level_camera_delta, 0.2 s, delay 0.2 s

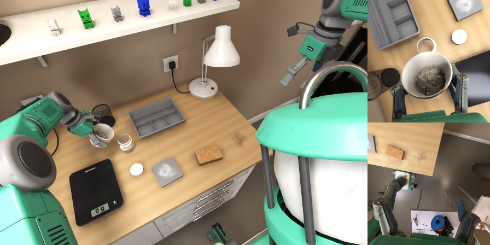R 353 371 462, 0 100 0, 89 0 45, 116. L -324 628 426, 36 93 12, 31 0 -95, 76. Base. Camera 1655, 0 79 62, 100 0 0

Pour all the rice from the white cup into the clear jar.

R501500500 L513507504490500530484 B500500500
